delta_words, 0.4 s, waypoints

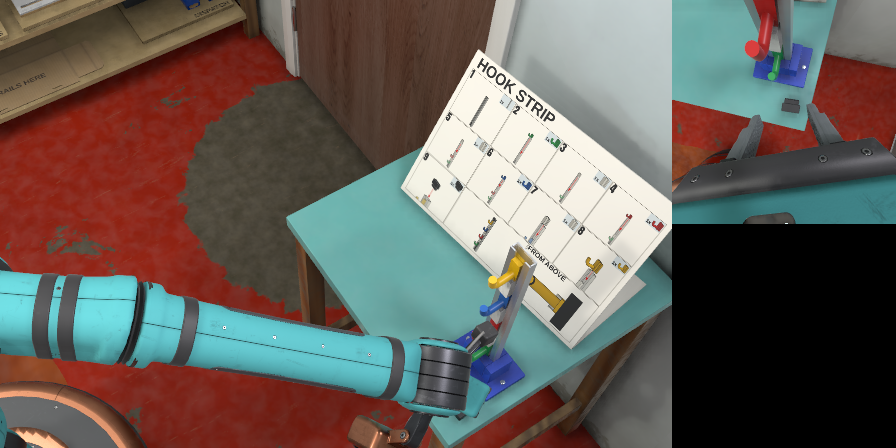R 168 1138 453, 24 92 32, 84 -3 -54, 62. Camera 1243, 0 84 54, 100 0 0

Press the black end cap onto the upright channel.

R right 3 down 29 near 5 tipnear 8 cw 20 tipleft 10
